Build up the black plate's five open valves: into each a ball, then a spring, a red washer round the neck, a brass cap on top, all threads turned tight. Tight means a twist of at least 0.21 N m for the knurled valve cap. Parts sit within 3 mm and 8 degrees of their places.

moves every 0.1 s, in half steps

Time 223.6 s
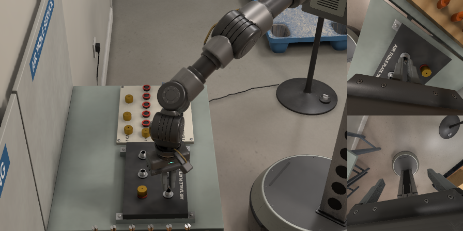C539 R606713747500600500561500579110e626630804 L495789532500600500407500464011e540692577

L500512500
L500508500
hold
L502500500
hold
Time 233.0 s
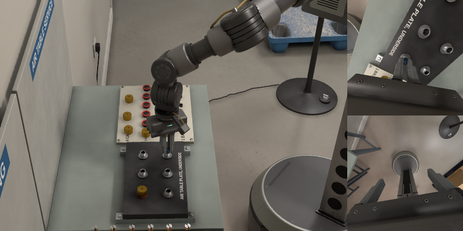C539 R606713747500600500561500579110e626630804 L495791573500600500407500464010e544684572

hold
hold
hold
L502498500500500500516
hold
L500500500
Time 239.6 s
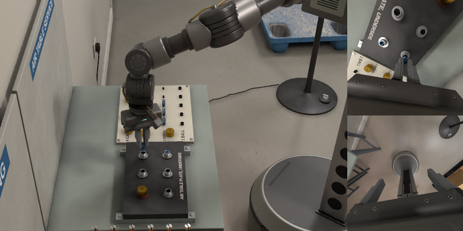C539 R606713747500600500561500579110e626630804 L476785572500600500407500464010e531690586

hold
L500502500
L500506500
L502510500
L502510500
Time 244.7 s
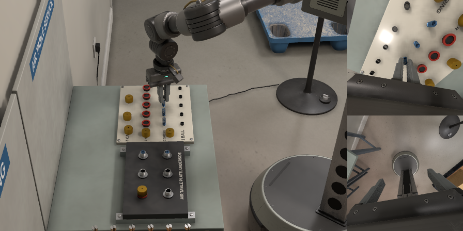C539 R606713747500600500561500579110e626630804 L492797643500600500407500464010e521694601

L502454486
L502448468
L503454442
L503460418
L503472400
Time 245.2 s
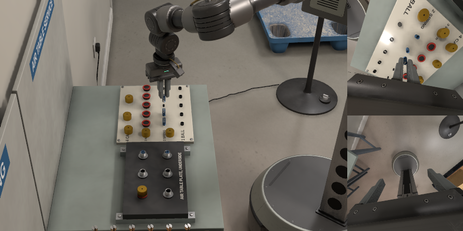C539 R606713747500600500561500579110e626630804 L492785632500600500407500464010e527688591

L503482396
L503488392
L503492394
L503496392
L505500394
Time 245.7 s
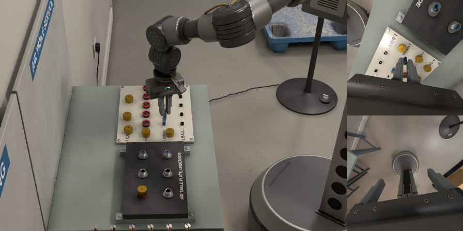C539 R606713747500600500561500579110e626630804 L493782604500600500407500464010e539684576

L505500392
L503500392
L503500394
L503498394
L503498394
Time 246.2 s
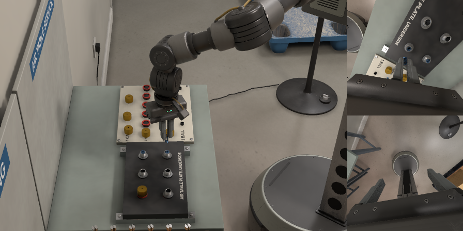C539 R606713747500600500561500579110e626630804 L494782576500600500407500464010e547682570

L503500396
L503504410
L503508424
L501512450
L500514472
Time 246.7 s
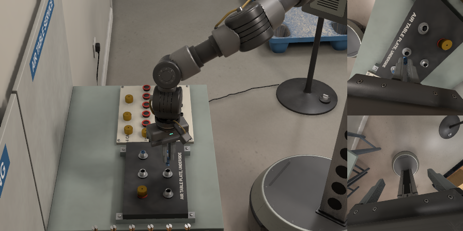C539 R606713747500600500561500579110e626630804 L495784554500600500407500465010e547682570

L500510488
L500504496
hold
hold
hold
L500504502
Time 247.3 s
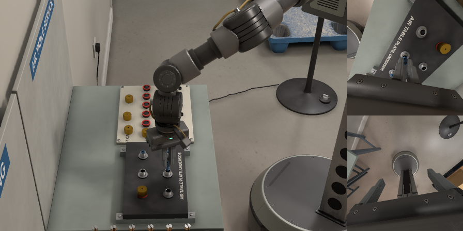C539 R606713747500600500561500579110e626630804 L495785552500600500407500464010e546683571

L500508500
L502512500
L502512500
L502512500
L500510500
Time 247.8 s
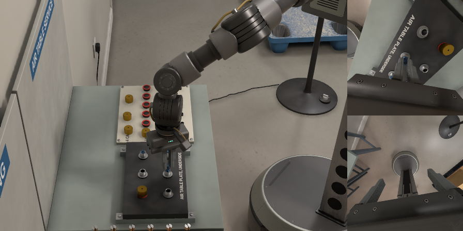C539 R606713747500600500561500579110e626630804 L495788552500600500407500464010e545684571

L500510500
L500510500
L500512500
L500510502
L500506502
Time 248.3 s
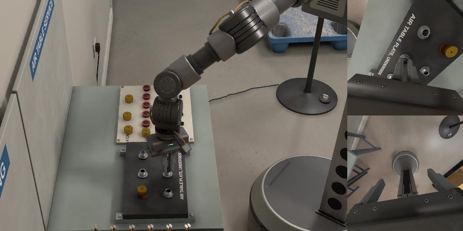C539 R606713747500600500561500579110e626630804 L495791552500600500407500464010e544685572

hold
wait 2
L502500500500500500516
hold
hold
L500498500
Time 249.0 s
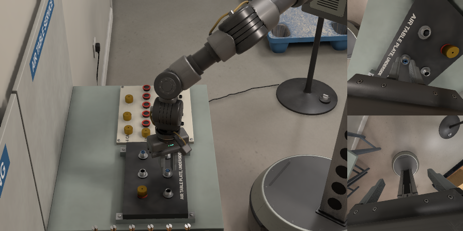C539 R606713747500600500561500579110e626630804 L495791552500600500407500464026e544685573

hold
hold
L500494502
L500482504
L500478518
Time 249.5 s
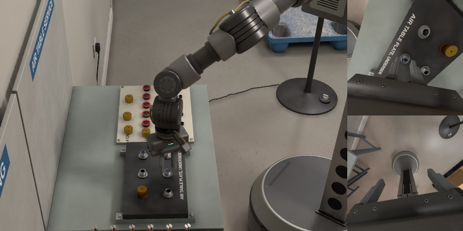C539 R606713747500600500561500579110e626630804 L495790553500600500407500464026e544685572

L500484540
L497492568
L497496592
L497500606
L497500612
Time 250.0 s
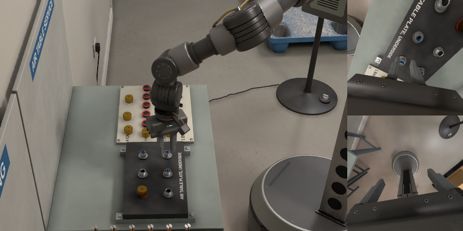C539 R606713747500600500561500579110e626630804 L494787571500600500407500464026e546683571

L497500614
L497500612
L497500610
L497500614
L497502612e460510540
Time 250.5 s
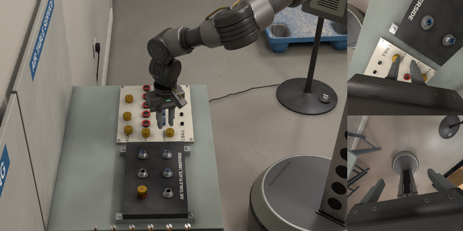C539 R606713747500600500561500579110e626630804 L493787601500600500407500464026e539686577

L497506612e456506546
L497512608
L497518598
L499524578
L499532554
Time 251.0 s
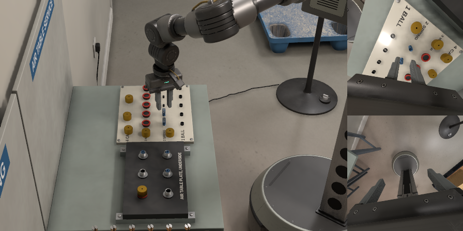C539 R606713747500600500561500579110e626630804 L492791627500600500407500464026e527689590

L500534528
L502532508
L502522500
hold
hold
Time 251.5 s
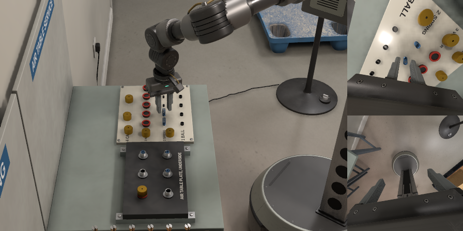C539 R606713747500600500561500579110e626630804 L492798631500600500407500464026e525692594

hold
L500498500500500500483
hold
hold
L500500500
hold
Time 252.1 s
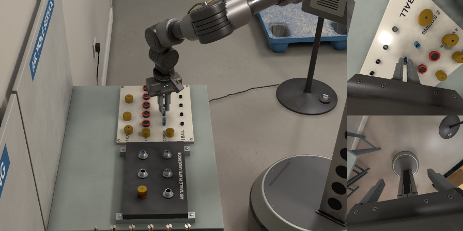C539 R606713747500600500561500579110e626630804 L492798631500600500407500464010e525692594

hold
L500492500
L500476500
L498460492
L496448480
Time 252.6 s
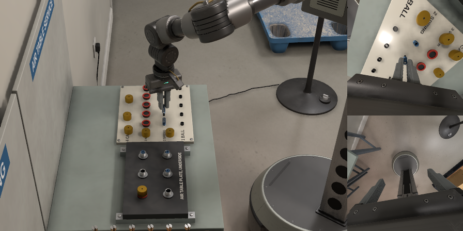C539 R606713747500600500561500579110e626630804 L492793631500600500407500464010e526690593

L492448456
L487454430
L483466412
L481478398
L479486396
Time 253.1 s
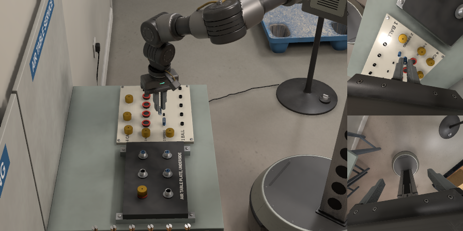C539 R606713747500600500561500579110e626630804 L488783612500600500407500464010e534686582

L479492396
L479496394
L479498396
L479500396
L479500396
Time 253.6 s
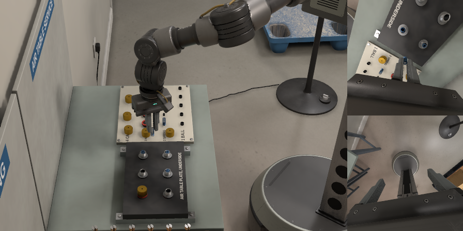C539 R606713747500600500561500579110e626630804 L483782584500600500407500464010e537685578

L479500394
L479500396
L481504402
L483508416e453546564
L485510436e461554564
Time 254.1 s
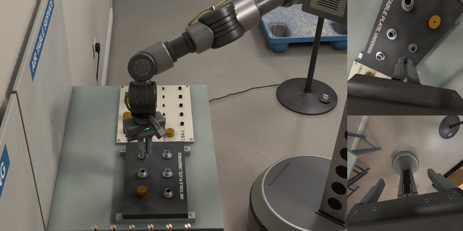C539 R606713747500600500561500579110e626630804 L479783558500600501407501464010e529692588

L488512460e480550544
L494512480e492534522
Le500516508
hold
hold
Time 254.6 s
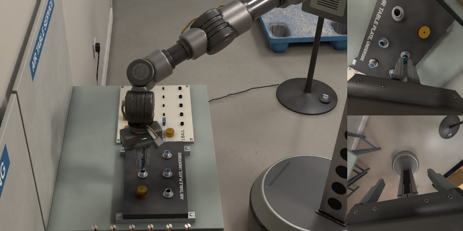C539 R606713747500600500561500579110e626630804 L477785552500600500407500464010e527700594

hold
hold
hold
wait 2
L500502502
L500506500
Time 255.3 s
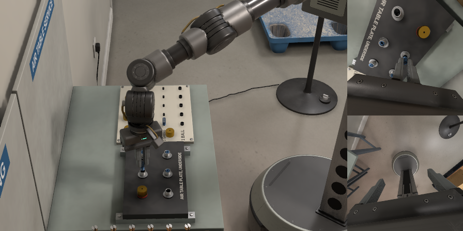C539 R606713747500600500561500579110e626630804 L477785552500600500407500464010e527700594

L500510500
L500512500
L500512500
L500510500
L502510500
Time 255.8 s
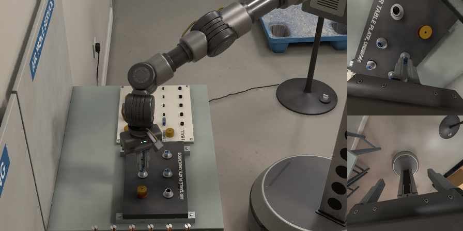C539 R606713747500600500561500579110e626630804 L477788552500600500407500464010e527702595

L500510500
L500512500
L500512500
L500508500
hold
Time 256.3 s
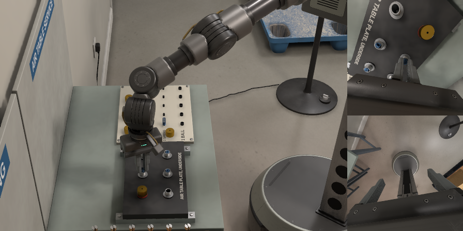C539 R606713747500600500561500579110e626630804 L477791552500600500407500464010e527704595

hold
hold
L500500502500500500516
hold
hold
hold
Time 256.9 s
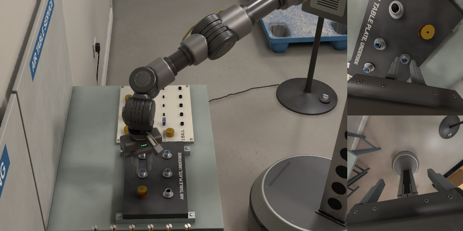C539 R606713747500600500561500579110e626630804 L477791552500600500407500464026e527704595

L502492500
L502482504
L506478518e500456480
L512486542e516434454
L519492568e535432434
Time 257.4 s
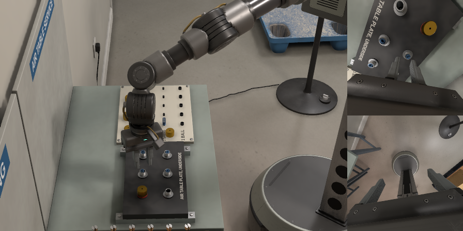C539 R606713747500600500561500579110e626630804 L478788556500600500407500464026e528696590

L523494592
L525494604
L527498610
L527500614
L527502616
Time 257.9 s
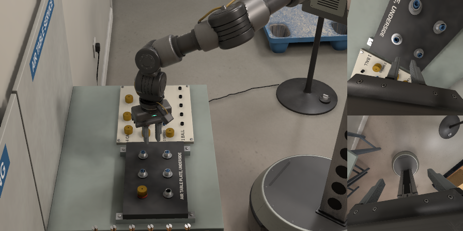C539 R606713747500600500561500579110e626630804 L484787583500600499407499464026e537686579

L527502612
L529504612
L529508608
L525516600
L519526580
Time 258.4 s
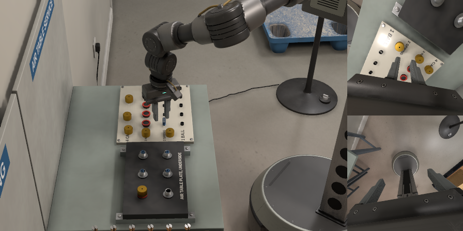C539 R606713747500600500561500579110e626630804 L491789611500600500407500464026e533688583

L513536552
L508540526
L502534510
L502522500
hold
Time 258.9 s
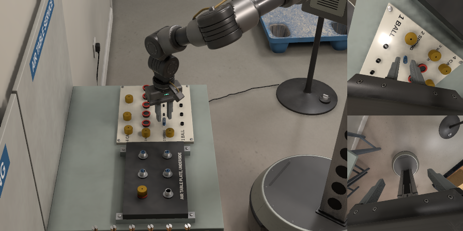C539 R606713747500600500561500579110e626630804 L492798619500600500407500464026e530692587

hold
hold
hold
L498500500500500500483
hold
hold
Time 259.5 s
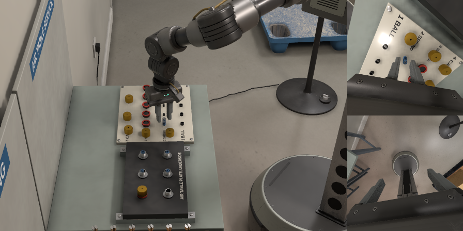C539 R606713747500600500561500579110e626630804 L492798619500600500407500464018e530692588

hold
L502496500
L502482500
L500464498
L500448486
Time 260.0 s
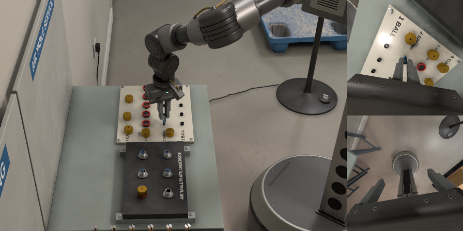C539 R606713747500600500561500579110e626630804 L492794619500600500407500464010e531691586

L502440466
L503446438
L505460412500500500500
L503476394
L503488388
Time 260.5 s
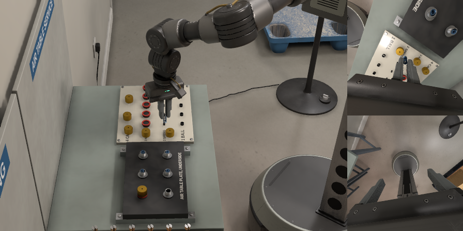C539 R606713747500600500561500579110e626630804 L493782601500600500407500464010e540684576

L503496386
L503500388
L503500388
L505500386e518500486
L505500384e510504492
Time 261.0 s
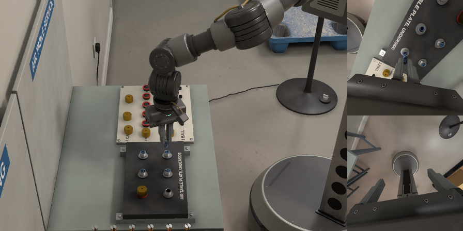C539 R606713747500600500561500579110e626630804 L494782571500600500407500464010e547681570

L503498384e500506498
L501498386
L503502390
L503504400
L503508416
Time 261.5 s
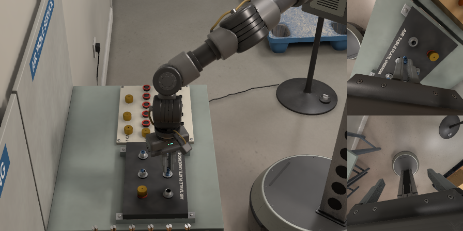C539 R606713747500600500561500579110e626630804 L495782541500600501407500464010e543685573

L501512440
L500514466
L500510486
hold
hold
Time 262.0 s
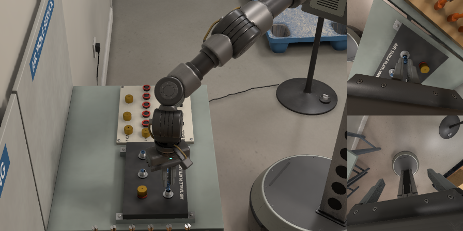C539 R606713747500600500561500579110e626630804 L495785532500600500407500464010e540691576

hold
L502502500
L502508500
L502510500
L500512500
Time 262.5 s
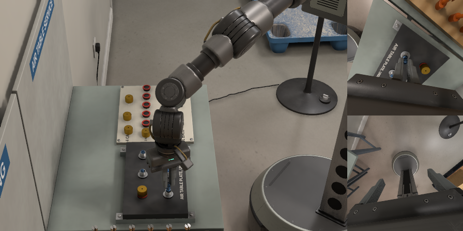C539 R606713747500600500561500579110e626630804 L495786532500600500407500464010e540691576

L500510500
L500510500
L500510500
L500512500
L500512500
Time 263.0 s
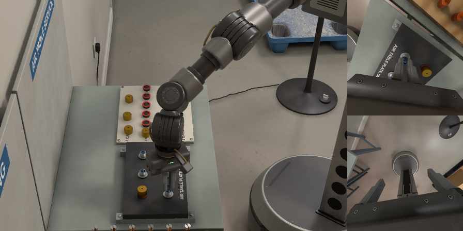C539 R606713747500600500561500579110e626630804 L495789532500600500407500464010e540693577

L500512500
L500508500
hold
hold
hold
L502500500500500500532
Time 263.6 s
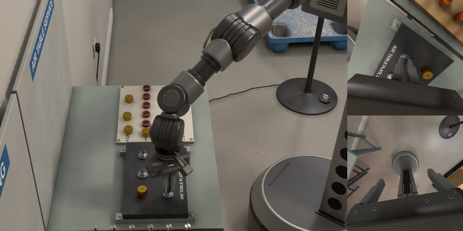C539 R606713747500600500561500579110e626630804 L495791532500600500407500464010e540694577

hold
hold
hold
hold
hold
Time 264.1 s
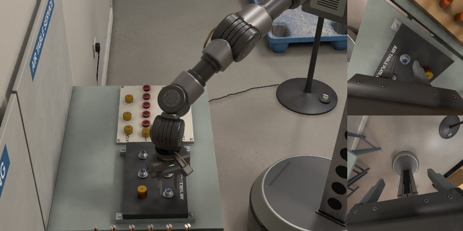C539 R606713747500600500561500579110e626630804 L495791532500600500407500464042e540694577

L498492502
L498480504
L498478518
L498486540
L493492568
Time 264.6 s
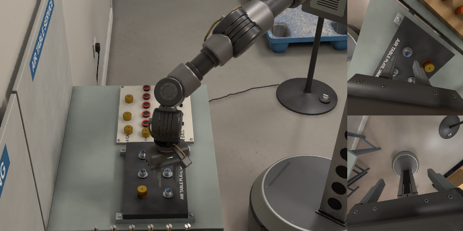C539 R606713747500600500561500579110e626630804 L494788538500600500407500464042e540690576

L489496592
L487498606
L485498610
L485498614
L485500612
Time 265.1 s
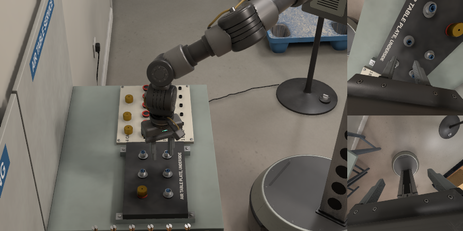C539 R606713747500600500561500579110e626630804 L491787566500600500407500464042e543684573

L487500612
L487500612
L485500612
L485500612
L485500614
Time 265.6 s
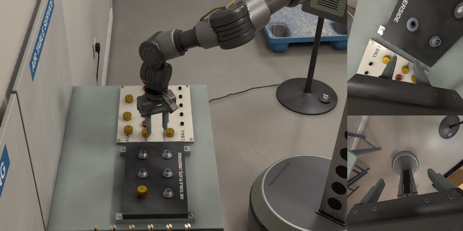C539 R606713747500600500561500579110e626630804 L486787595500600500407500464042e537686578

L487500612
L487500612e460508548
L487500612
L483498614
L487500612
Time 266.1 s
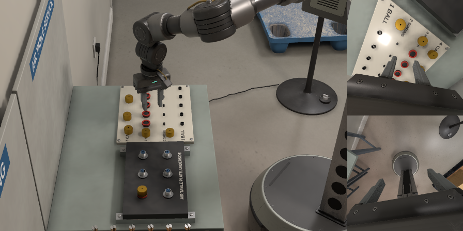C539 R606713747500600500561500579110e625630804 L482787625500600500407500464042e527689591

L487502612
L485504610
L485506610
L485510612
L487518606
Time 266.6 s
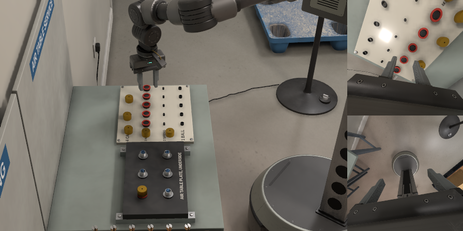C539 R606713747500600500561500579110e625630804 L478789654500600500407500464042e516694612

L487528598e475518590
L491538576
L494544548
L498544522
L500536506
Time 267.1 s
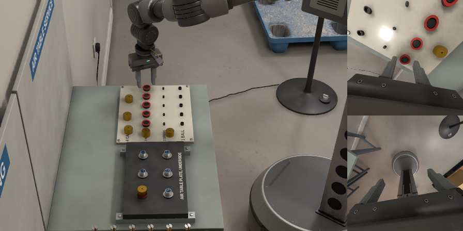C539 R606713747500600500561500579110e626630804 L476800668500600500407500464042e513700630

L500522500
L500508500
hold
hold
hold
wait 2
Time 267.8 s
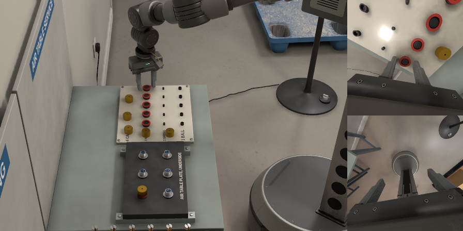C539 R606713747500600500561500579110e626630804 L476802668500600500407500464042e513702631

L500500498
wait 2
L502500500
hold
L500500500500500500483
hold
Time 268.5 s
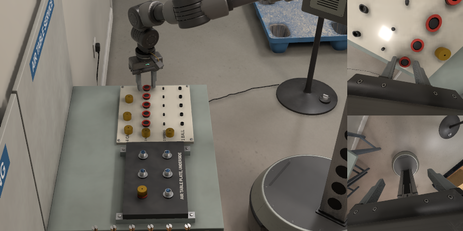C539 R606713747500600500561500579110e626630804 L476802668500600500407500464036e513702630

hold
hold
L502496500
L502482500
L500468496
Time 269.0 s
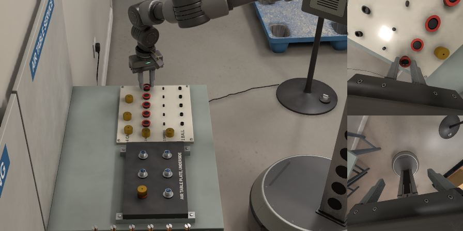C539 R606713747500600500561500579110e626630804 L476799668500600500407500464028e513701630

L502456482
L508452462
L515458434
L517468410
L519478394
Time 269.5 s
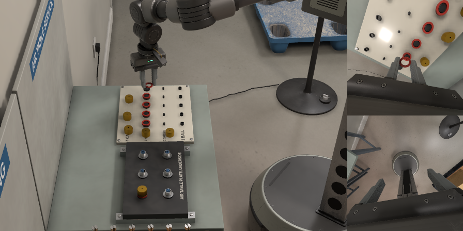C539 R606713747500600500561500579110e626630804 L479789652500600500407500464028e515694615

L519484392
L521492390
L521496390
L521498390
L521498390
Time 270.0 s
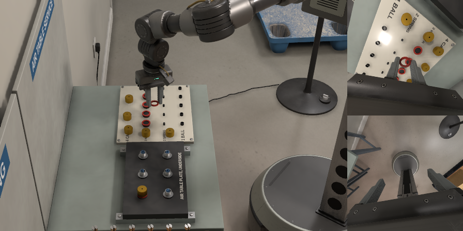C539 R606713747500600500561500579110e626630804 L485787624500600500407500464028e526690592

L521500390
L521500390
L521500390
L521500388
L519498392
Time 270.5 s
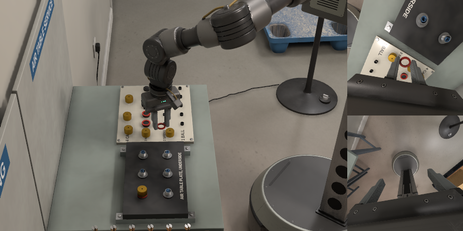C539 R606713747500600500561500579110e626630804 L491788594500600500407500464028e538686578

L521500394
L519502404
L515506420
L511510444
L506512468
